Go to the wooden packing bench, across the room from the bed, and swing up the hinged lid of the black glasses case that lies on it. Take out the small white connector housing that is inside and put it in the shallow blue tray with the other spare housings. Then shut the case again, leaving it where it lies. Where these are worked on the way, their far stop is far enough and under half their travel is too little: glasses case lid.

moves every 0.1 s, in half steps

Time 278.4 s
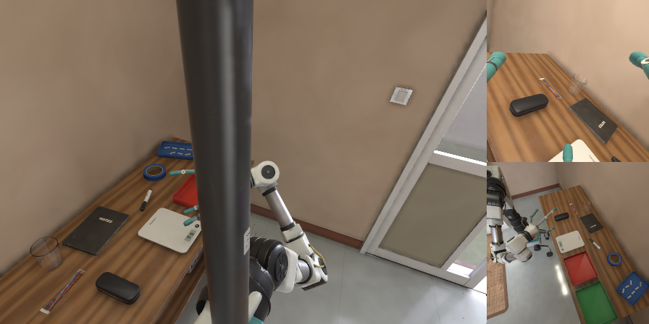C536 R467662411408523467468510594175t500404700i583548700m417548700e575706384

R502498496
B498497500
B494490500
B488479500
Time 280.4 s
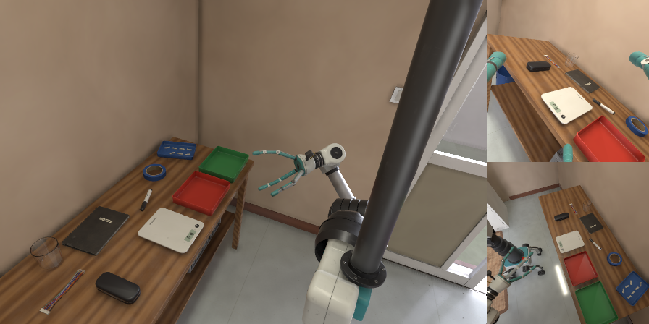C536 R533662448408523467469510594175t500404700i583548700m417548700e641706422

hold
hold
hold
hold
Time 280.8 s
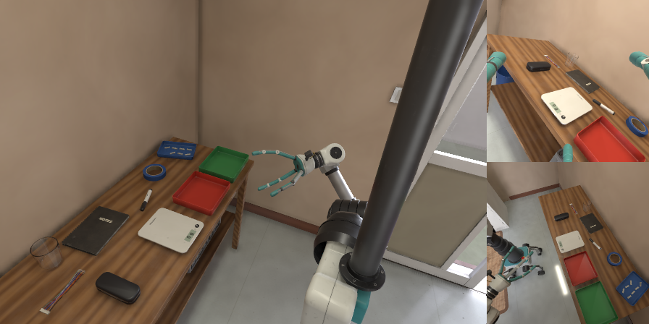C536 R533662448408523467469510595175t500404700i583548700m417548700e641706421

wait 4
R499496497
R498492499500502500500
R494484504497504501500e489504508
R489474508496508503500e481506513
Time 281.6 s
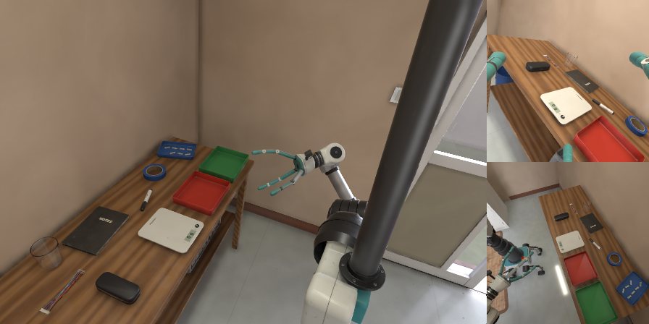C536 R533661449408523468470511595175t500404700i583548700m417548700e641706422

R485462513494510504500e473508520
R480452515491512505500e468508525
R475450515488514503500e459508529
R464464511481510502500e450514529
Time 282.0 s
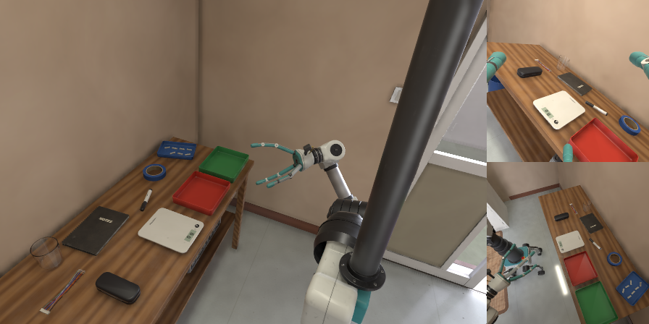C536 R530655452406520472475514596175t500404700i583548700m417548700e636707426

R450480507475508497500e441518531
R437494503468504493500e431520533
R426496498465502490500e423518536
R417496493463500489500e415514539
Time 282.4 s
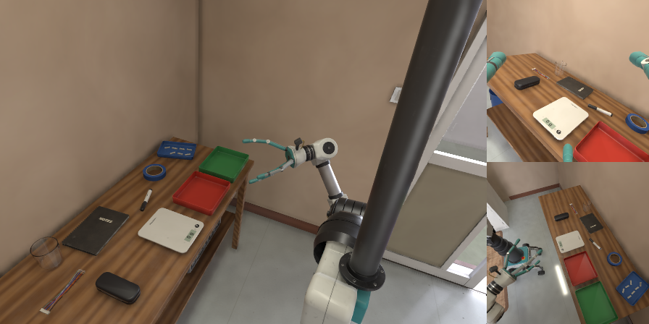C536 R521653453406518473479530593175t500404700i583548700m417548700e626709431

R409492490462500486500e407510542
R404488487459502485500e401506544
R397484484458502482500e396500546
R381502476457498479500e384502538
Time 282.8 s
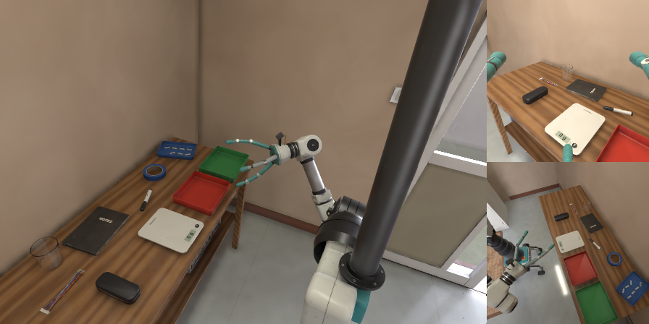C536 R506652452407519469482551584175t500404700i583548700m417548700e611710439

R358524463457490475500e369506528
R338548445458482471500e354508517
R325556421463476467500e345502508
R319558396469472463500e339494503
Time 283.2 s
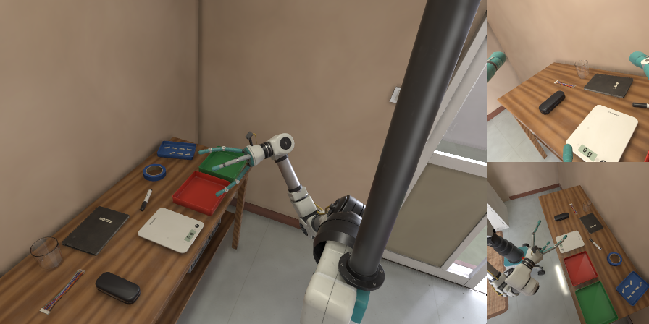C536 R483658444413523456485571568175t500404700i583548700m417548700e589711443

R320554372477470460500e336482499
R323552351485470457500e335470496
R334548334493470454500e337456493
R348546323503472453500e341444488
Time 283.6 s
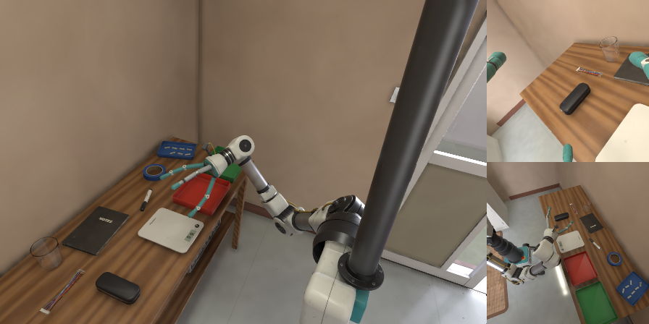C536 R459666426426533441490581558175t500404700i583548700m417548700e563707442

R365546320512474452500
R383550322522478453500
R400552330531482453500e363414481
R418554343539486456500e371406478
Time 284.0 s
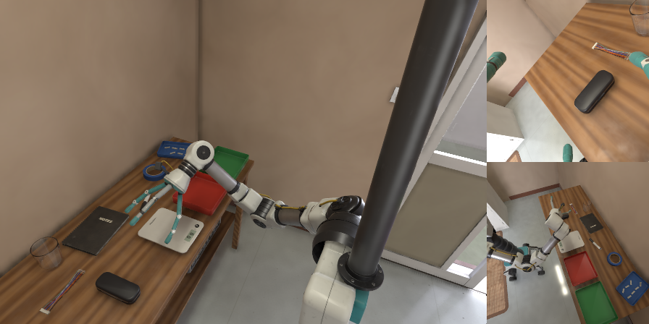C536 R437677394450557435504577564175t500404700i583548700m417548700e539696439

R431556363544490459500e382400477
R444556385549496463500e394398471
R453556409553500468500e404398469
R460552430555504473500e415400468
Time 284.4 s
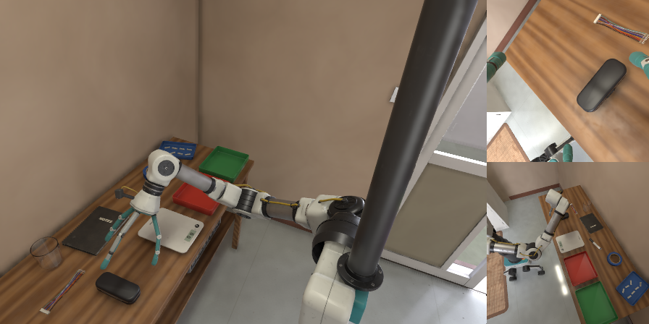C536 R428687376467580450516557581175t500404700i583548700m417548700e521680435

R465548452555508478500e425402466
R470540475555510482500e436408467
R473532492553512486500e445412467
R476526504549514490500e453420469
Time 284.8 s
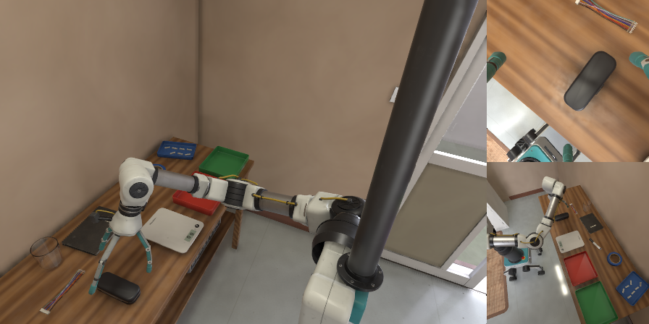C536 R423696372476595478525528593175t500404700i583548700m417548700e509665430

R479518512546514493500e461428470
R480512519541514498500e468436474
R483504521536512499500e474446476
R486500520531510499500e481456480
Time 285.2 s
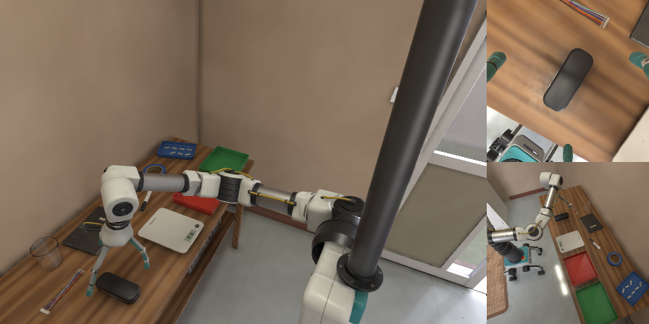C536 R420699376478598500532508595175t500404700i583548700m417548700e504654426

R490498517522508500500e485464484
R492498512516504499500e491476487
R497496507509502500500
R499498502
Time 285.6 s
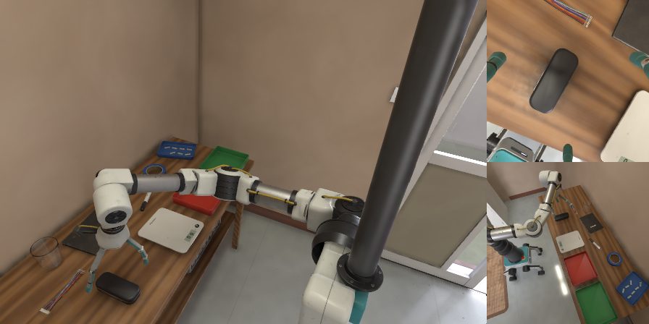C536 R418699380479597513536495593175t500404700i583548700m417548700e502650423

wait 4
R502496496
R503496495
hold
hold
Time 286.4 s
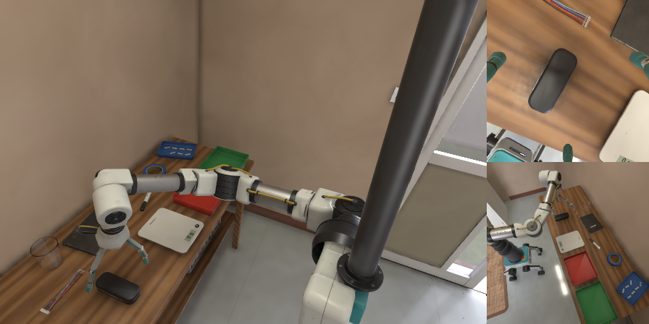C536 R418699380479597514536495593175t500404700i583548700m417548700e502649423

hold
R502516496t500503500i498499500m502499500
R504536495t500508500i493496500m507496500
R504552495502502501500t500512500i490494500m510494500
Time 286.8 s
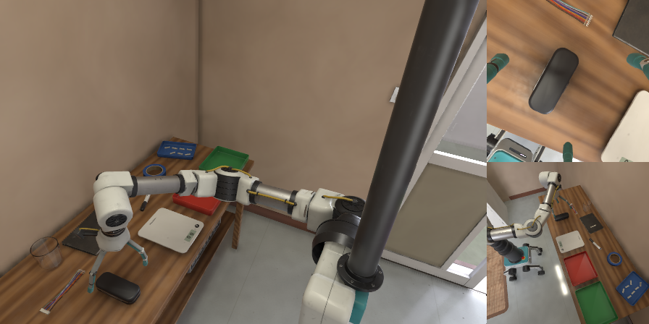C536 R418701379479597514536495593172t500408700i580546700m420546700e502650423

R506558496t500511500i490494500m510494500
R506560496t500511500i490495500m509495500
R506560496t500511500i490495500m510495500
R506562496t500511500i491495500m509495500
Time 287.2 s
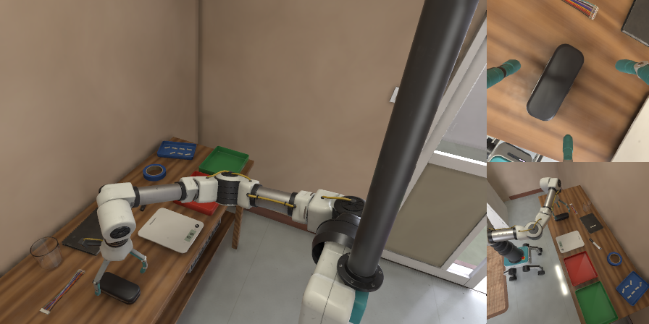C536 R419711379479597514536494593137t500425700i565538700m435538700e503655424

R506558496t500511500i491494500m509494500
R504540495t500511500i491494500m509494500
Rt500510500i491494500m510494500
Rt500510500i487493500m513493500
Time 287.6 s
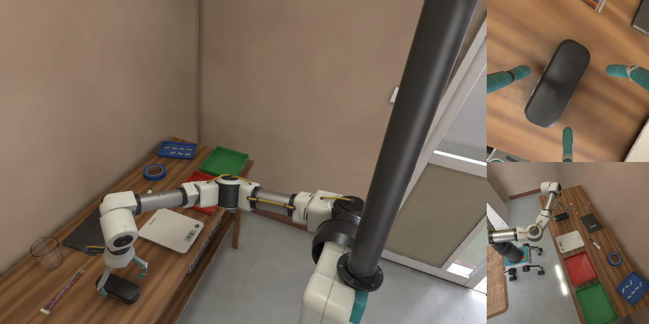C536 R420718379479597514536494593110t500439700i554531700m447530700e504659424

Rt500501500i499500500m501500500
R501500498t500503500i496498500m504498500
Rt500499500i503502500m497502500
hold
R501502498t500502500i499499500m501500500
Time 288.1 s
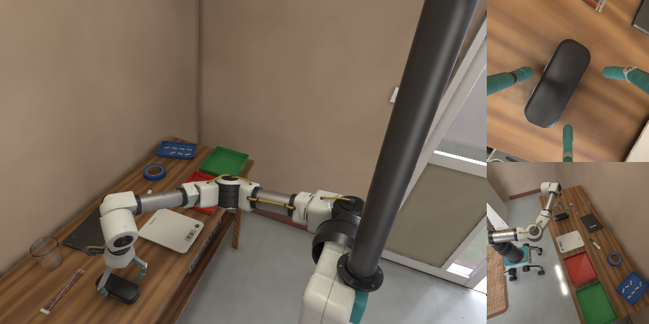C536 R420718379479597514536494593105t500441700i551530700m449530700e504659424

R501518498t500506500i492495500m508495500
R501536498t500501500i499499500m501499500
R501550498t500507499i492495499m508495499
R501554498t500499500i502501500m498501500
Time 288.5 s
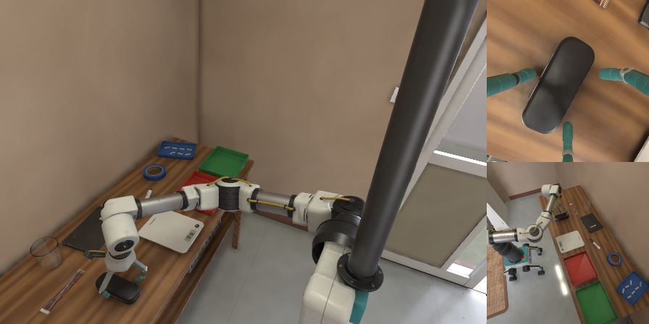C536 R420724379479597514536494593091t500448699i545525699m455526699e505661424

R502550496
R502542496
R502536496e506526496
R501526498
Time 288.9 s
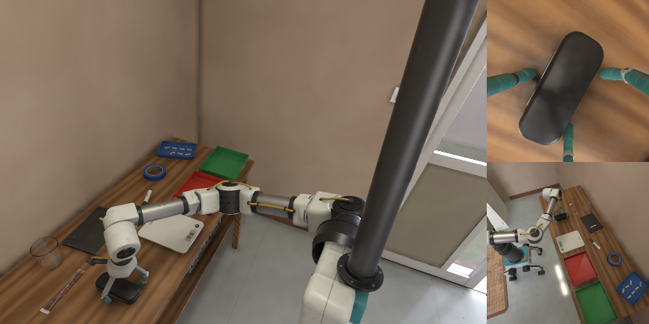C536 R420730379479597514536494593097t500445700i548527700m453528699e506665423

R501520498
hold
Rm497499502
R497516501m495499502
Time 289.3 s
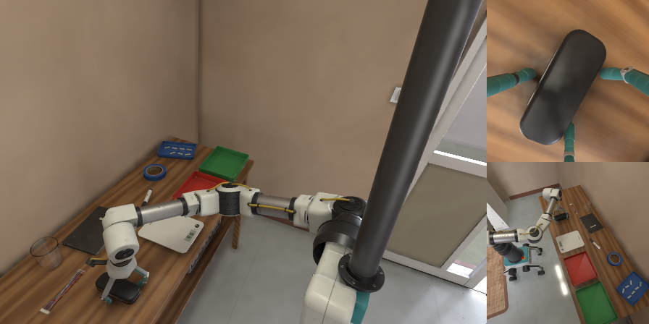C536 R420730378481597514536493593096t500445700i548527700m455528698e505666422

hold
Rm494499503
R497510501t500501500i498499500m500497502
R496502500t500507499i491495499m508493501
R496498500t500517498i479488497m521485498
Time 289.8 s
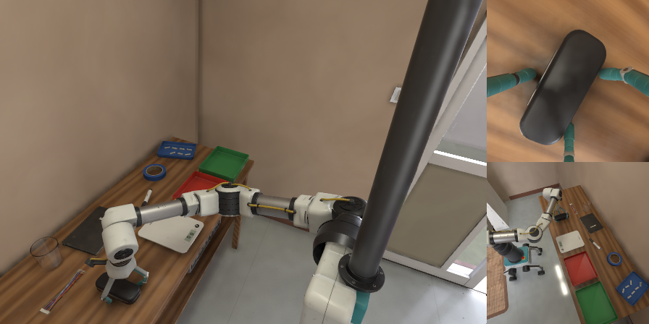C536 R420730379481597515536493593092t500447700i545526700m455528698e505665422

Rt500530495i464479492m538476493
Rt500540491i454473485m548471484
R502494496t500539491
Rt500545489i473473488m526473488
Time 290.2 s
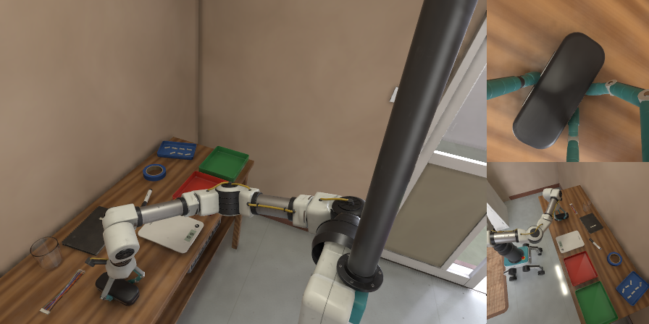C536 R419730379479597514536494593050t500454698i517520696m486518695e505666423

Rt500538492i485475493m511477495
Rt500532494i493477496m503479498
Rt500527496i499479498m498481499
Rt500524497i504481499m494483500
